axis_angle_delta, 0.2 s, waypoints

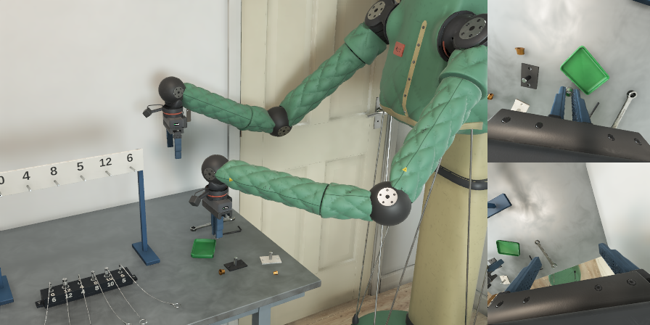R 869 -268 237, 0 0 -100, 0 -100 0, 110. L 813 52 70, 0 1 -100, 18 -98 -1, 13. Camera 1255 1521 901, -31 -88 -36, -94 33 1

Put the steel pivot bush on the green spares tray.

right position: 0.0 0.0 0.0
left position: 3.4 -2.2 -1.6; rotation: 0.27 -0.61 0.74 0.7; gripper: 0.9
